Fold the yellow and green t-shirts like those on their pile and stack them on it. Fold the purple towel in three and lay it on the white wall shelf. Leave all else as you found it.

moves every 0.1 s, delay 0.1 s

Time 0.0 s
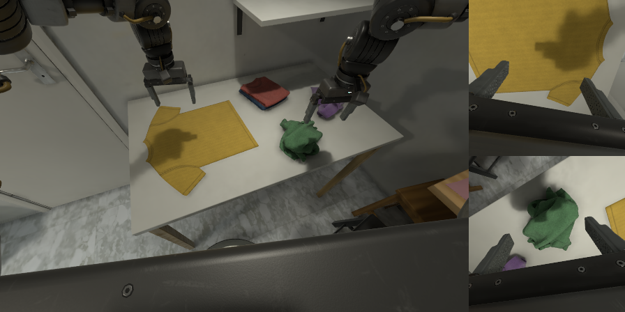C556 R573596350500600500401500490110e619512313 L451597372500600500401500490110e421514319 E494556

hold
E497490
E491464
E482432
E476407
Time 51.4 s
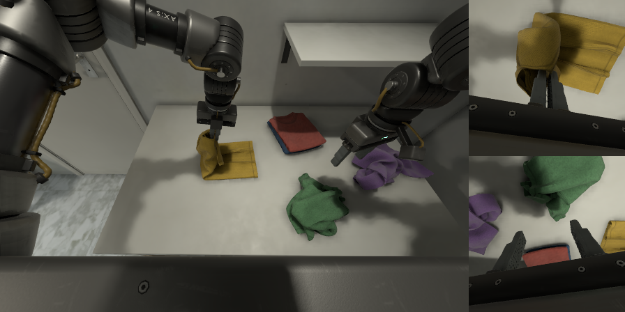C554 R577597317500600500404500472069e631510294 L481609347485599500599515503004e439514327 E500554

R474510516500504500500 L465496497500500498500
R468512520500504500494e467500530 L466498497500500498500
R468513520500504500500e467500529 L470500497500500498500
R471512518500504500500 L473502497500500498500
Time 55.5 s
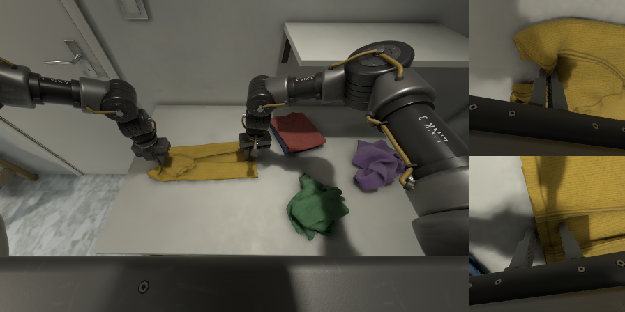C554 R520644351500600500401500488036e571547333 L431642343502600500600498503004e385538318 E500554

R498502500500500500490
hold
R497502500500500499487
R498502500
R498502500500500500494
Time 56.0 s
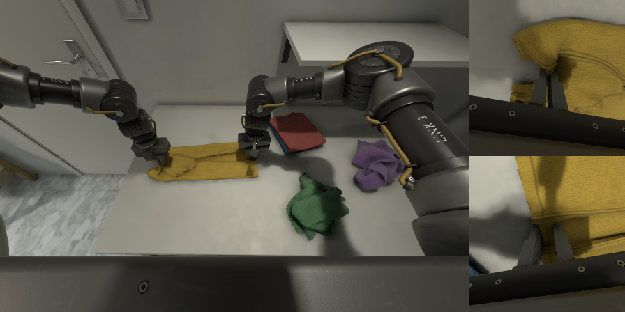C554 R518644351500600500401500488020e570548333 L431642343502600500600498503004e385538318 E500554

R498502500
R498502500500500500495
R497502500
R498502500499500499497
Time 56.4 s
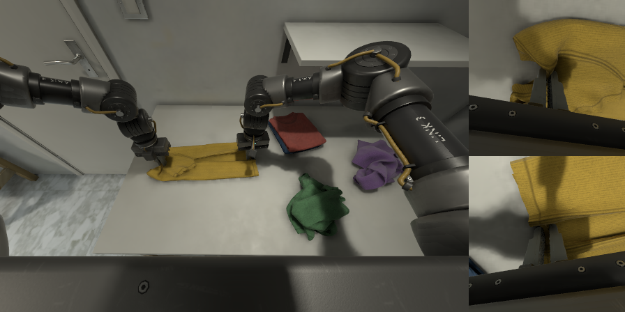C554 R517644351500600500401500488009e569548333 L431642343502600500600498503004e385538318 E500554

R497503500
R497503499500500500500
R497502499
hold
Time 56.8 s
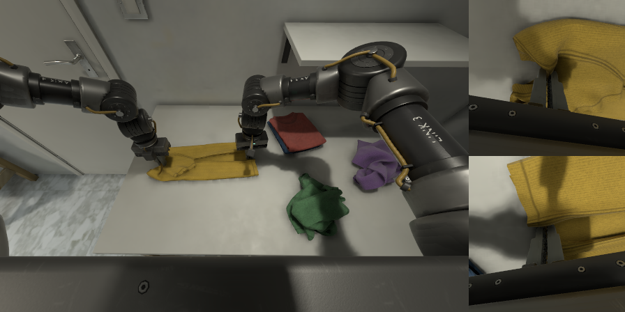C554 R516644351500600500401500488004e568548333 L431642343502600500600498503004e385538318 E500554

R498503500
hold
hold
hold
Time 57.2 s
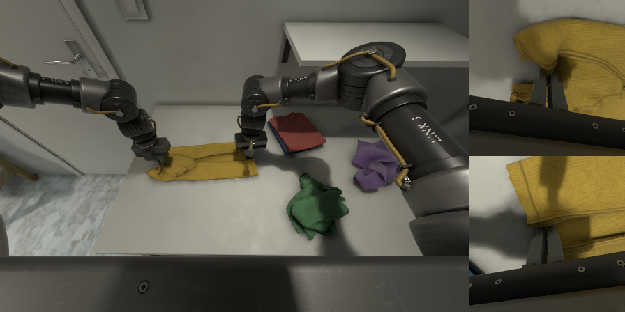C554 R516644352500600500401500488004e568548333 L431642343502600500600498503004e385538318 E500554

hold
R499501504500497500500 L501500495500496499500
R499500510500493500500e495496500 L503500489500493499500
R498498515500490500495e492492500 L505500484500490500500
R498496518500488500500 L506499482500488500500
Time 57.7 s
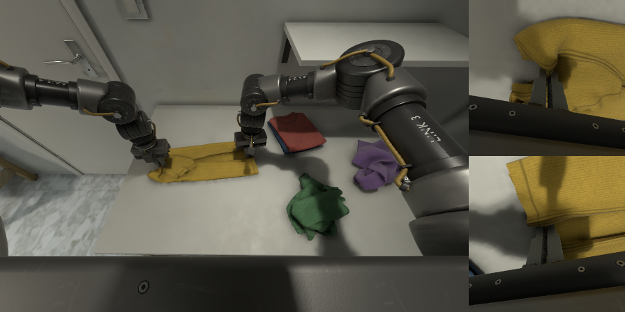C554 R516644355500600500402500480004e566546333 L432642339503600500599497512004e384538318 E500554

R498496519500487500500 L507499481500487500500
R498498518500486500500 L508500480500486500500
R497499518501486500500 L511500480500486500500
R497499519501486501500 L513500480499486500500
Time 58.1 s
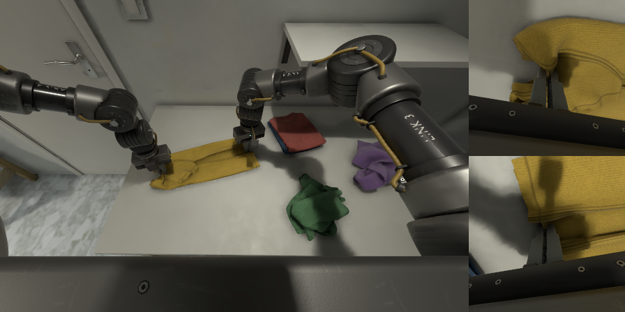C554 R515643362500600500408500461002e561545333 L435642331503600501595497531004e384539318 E500554

R496499519501486501500 L514500480499486500500
R495500518501485501500 L516500480500485500500
R494500517501485500500 L517500480500485500500
R494500517501486500500 L518500481500485500500
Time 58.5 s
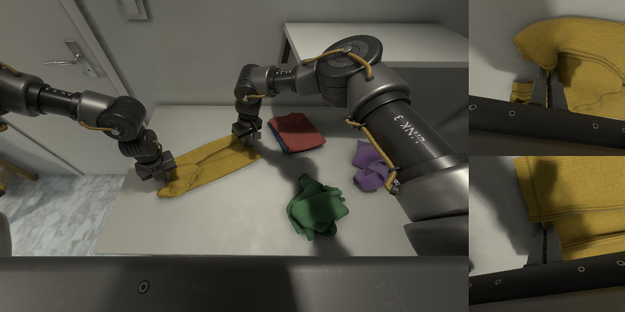C554 R513643370499600501418499443002e555546332 L441642323502600501587497549004e388541320 E500554

R493500516502486501500 L520500482500485500500
R493500515502486501500 L521500483499486500500
R493500514502486501500 L522500484499486500500
R491500513502485501500 L523500484500485500500
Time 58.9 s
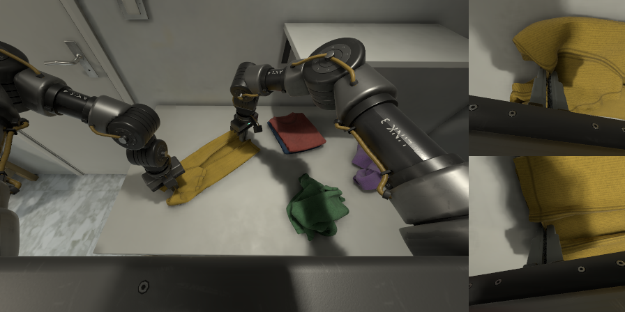C554 R510643376497600502431500428002e549547331 L450642316502600501575498566004e397541325 E500554

R491500512502485501500e488509498 L523500484500485500500
R491500512502486501500e487511497 L524500485500486500500
R491500511502486501500e487510498 L525500487500486500500
R490500510502486501500e486508496 L526500488500486499500
